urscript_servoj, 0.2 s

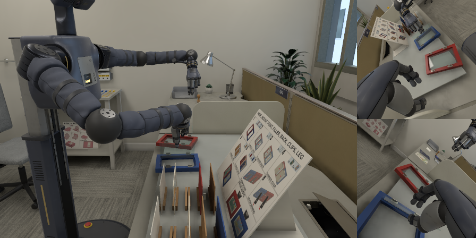R joints 59 29 -77 88 103 -53 -57, 474 17 128, -3 21 -98, -15 97 21, 20, tips 14 29 124, 24 64 125, 6 65 125, -10 40 61, -22 40 55. L joints 72 71 -68 72 119 -87 -80, 503 445 266, 0 0 -100, -16 99 0, 32, tips 15 -23 124, 24 -70 125, 7 -71 126, -10 -40 66, -21 -39 59. Torso joints 726. Base. Camera 600 -990 541, -11 95 -29, 99 11 -1
servoj([1.0251, 0.5134, -1.3417, 1.5431, 1.7896, -0.9238, -0.9957]) # right
rq_move(202) # right
set_thumb([0.014, 0.029, 0.124]) # right
set_index([0.024, 0.064, 0.125]) # right
set_middle([0.006, 0.065, 0.125]) # right
set_ring([-0.010, 0.040, 0.061]) # right
set_little([-0.022, 0.040, 0.055]) # right
servoj([1.2590, 1.2376, -1.1815, 1.2615, 2.0844, -1.5201, -1.4035]) # left
rq_move(169) # left
set_thumb([0.015, -0.023, 0.124]) # left
set_index([0.024, -0.070, 0.125]) # left
set_middle([0.007, -0.071, 0.126]) # left
set_ring([-0.010, -0.040, 0.066]) # left
set_little([-0.021, -0.039, 0.059]) # left
set_torso([0.726])
set_base([0.000, 0.000, 0.0000])

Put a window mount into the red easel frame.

servoj([0.9885, 0.5542, -1.3306, 1.5237, 1.8144, -0.9254, -1.0696]) # right
rq_move(166) # right
set_thumb([0.015, 0.023, 0.124]) # right
set_index([0.024, 0.069, 0.125]) # right
set_middle([0.006, 0.070, 0.125]) # right
set_ring([-0.010, 0.041, 0.064]) # right
set_little([-0.021, 0.040, 0.057]) # right
servoj([1.2590, 1.2373, -1.1815, 1.2602, 2.0845, -1.5207, -1.4044]) # left
rq_move(170) # left
set_base([0.000, 0.000, -0.0002])
